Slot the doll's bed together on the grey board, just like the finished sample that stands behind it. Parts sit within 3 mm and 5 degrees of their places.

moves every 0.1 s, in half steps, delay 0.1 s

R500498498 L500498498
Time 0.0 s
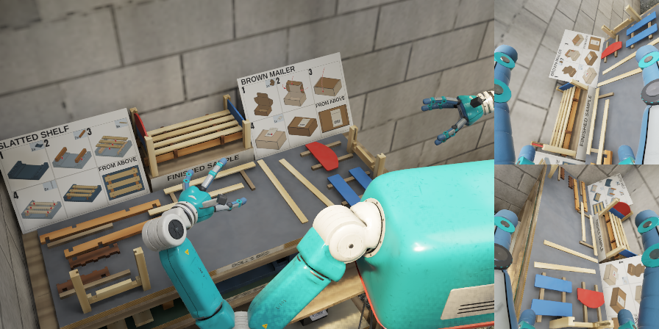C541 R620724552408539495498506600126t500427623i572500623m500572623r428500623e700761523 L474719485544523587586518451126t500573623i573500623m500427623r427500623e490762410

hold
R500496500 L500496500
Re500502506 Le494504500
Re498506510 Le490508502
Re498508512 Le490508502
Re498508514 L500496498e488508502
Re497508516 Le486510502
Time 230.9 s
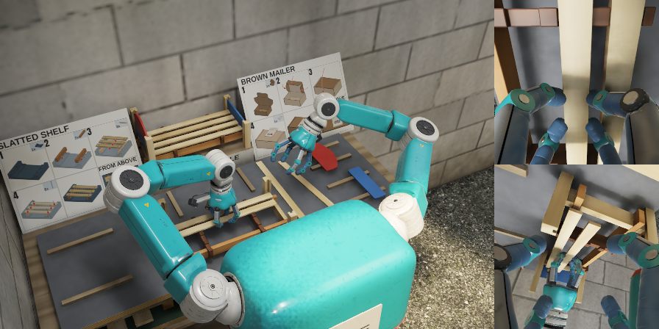C541 R522771562446578469513471405075t500456623i544500623m500544623r456500623e619751568 L473796534501600502405501533028t500521622i522500622m500479623r479500623e422723486

L502500498i483499492r520499490
L502498496i483499492m499519491r520499490
L502498494i483499492m499519491r520499490
Li483498492m499519491r520498490
L500498500i483498492m499519491r520498490
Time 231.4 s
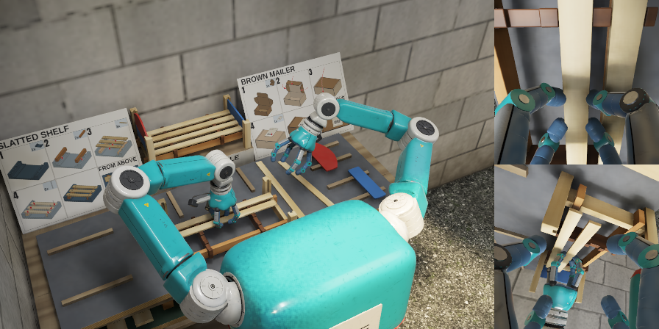C541 R522771562446578469513471405075t500456623i544500623m500544623r456500623e619751568 L473796534501600502405501533028t500521622i522500622m500479623r479500623e421724487

Li483498492m499519491r520498490
L500500500i483498492m499520491r520498490
Li483498492m499519491r520498490
Li483498492m499519491r520498490
Li483498492m499520491r520498490
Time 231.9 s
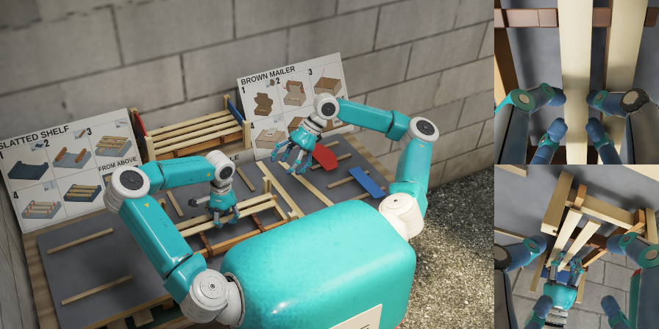C541 R522771562446578469513471405075t500456623i544500623m500544623r456500623e619751568 L473797534501600502405501533028t500521622i522500622m500479623r479500623e421724487

Li483498492m499520491r520498490
Li483498492m499520491r520498490
R502502500504504498500t500508500i492500500m500492500r508500500 Lt500494498i491499497m500510496r511499496
R502510504508508494500t500512500i488500500m500488500r512500500 Lt500499500i499500500m500501500r501500500
R504522510514514490500t500509500i492500500m500491500r508500500 L502496496t500502500i501500500m500499500r499500500
R505534516523522483500t500504499i493500499m500493499r507500499 Li501500500m500499500r499500500
R507548522531530477500t500503500i497500500m500498500r503500500 Lm500500499r500500499
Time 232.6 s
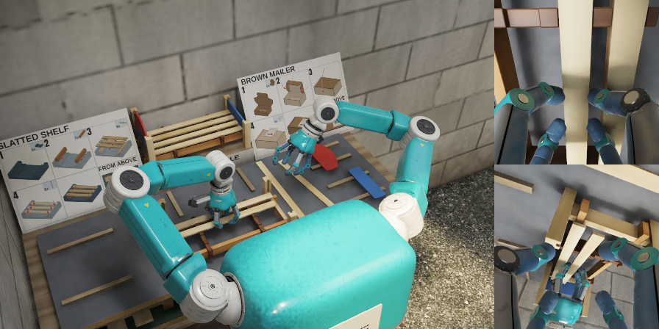C541 R522774564447582477506476403057t500465623i536500623m500536623r465500623e620750568 L473797534501600502405501533032t500522623i523500623m500477624r478500624e421724487

R509556526535536473500i495500499m500496499r504500499 L500496498
R509558526537536473500t500507499i490500498m500491498r510500498 L500488498
R507552522535532477500t500501500i497500500m500498500r502500500 L500476498i499500499
R505540518527526481500i502500501m500501501r499500501e466492509 L500466498
R504526514518520487500 L500458498
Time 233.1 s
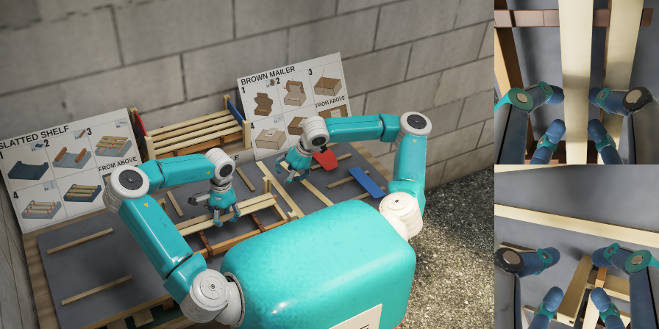C541 R524790572468593521472512405045t500470622i528500622m500529622r472500622e614747570 L473794533501600502405501533034t500523623i524500623m500476623r477500623e421723486

R502514508512512492500 L500458498t500499499
Ri501500500 L500464500r502500499
Rr499500500 L502478498
R502498498 L502490498t500499500m500502500
hold
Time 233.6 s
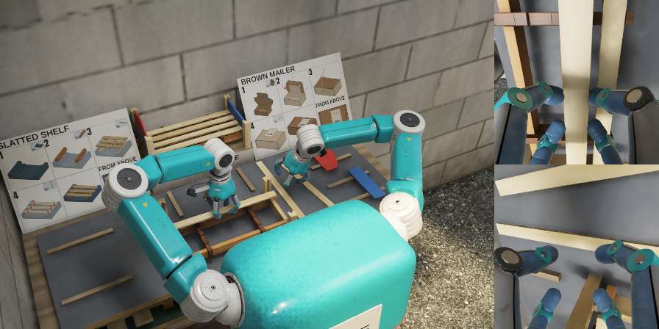C541 R525793574475592529466520408050t500469623i531500623m500532623r469500623e610746571 L473786533502600502405501533033t500523622i524500622m500476623r477500623e422719484

Lr502500500
Lt500498500m500502499
hold
hold
L500498500
